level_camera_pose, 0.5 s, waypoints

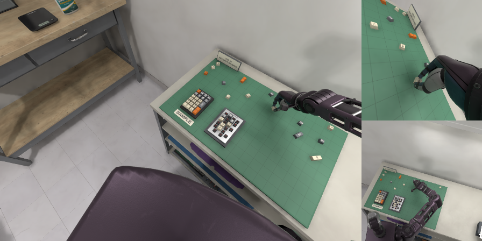R 405 547 349, 0 100 0, 6 0 100, 4, tips 12 27 105, 13 50 106, 5 37 57, -8 34 51, -18 33 46. Base. Camera 590, 0 89 46, 100 0 0
R601637337500600500506500600004t500500500i500500500m500500500r500500500l500500500 B500500500

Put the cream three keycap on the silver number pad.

R585634330500600500443500582000t500508498i501492498l500501499
